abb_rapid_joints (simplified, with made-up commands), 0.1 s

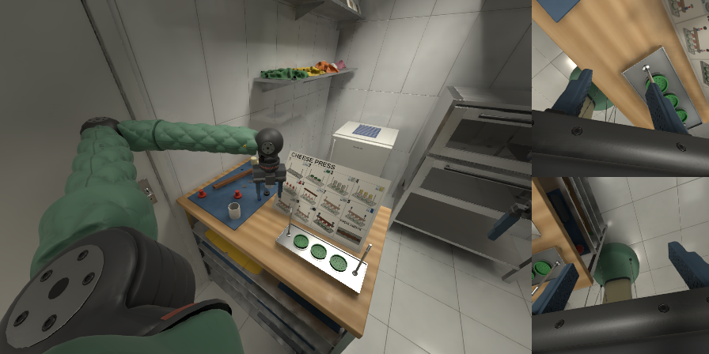R joints 93 53 -81 118 -84 98 -114, 670 -212 1201, 0 0 -100, 0 -100 0, 110. L joints 108 82 -108 137 -88 88 100, 510 392 1112, 0 -1 -100, 72 -69 1, 66. Torso joints 764. Base. Head 42 34. Camera 127 62 1541, 61 55 -57, 67 -74 0
T_ROB_R: MoveAbsJ [92.5,52.7,-81.4,118.2,-83.8,98.4,-113.9], v10, fine, tool0;
T_ROB_R: g_MoveTo 110.0;
T_ROB_L: MoveAbsJ [108.4,82.2,-107.9,136.6,-88.3,87.8,100.2], v10, fine, tool0;
T_ROB_L: g_MoveTo 66.0;
Set_torso [763.7];
Set_base [0.0,0.0,0.0];
Set_head [42.0,34.2];

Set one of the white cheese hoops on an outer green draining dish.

T_ROB_L: MoveAbsJ [106.7,88.4,-107.5,135.7,-90.6,88.7,93.5], v300, fine, tool0;
